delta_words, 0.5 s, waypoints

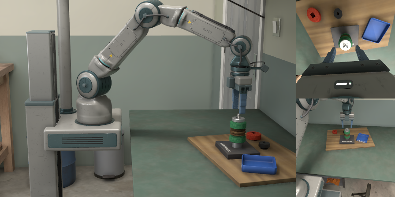R 328 367 1511, 1 100 0, 13 0 -99, 64. Base. Camera 549, 0 22 98, 100 0 0

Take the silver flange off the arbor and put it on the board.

R down 37 away 1 tipaway 0 B500500500
